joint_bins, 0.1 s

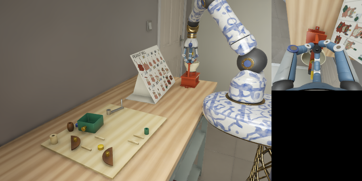R joints 15 36 -44 90 27 66 -47, 408 -350 183, 1 1 -100, 95 -32 0, 19, tips 0 -16 145, 18 3 145, -15 10 145. Torso joints 582. Base. Camera 79 968 475, 46 -81 -35, -87 -49 -2

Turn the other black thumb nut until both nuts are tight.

124 131 121 128 133 130 162 8 128 128 128 128 129 128 128 128 128 128 128 128 128
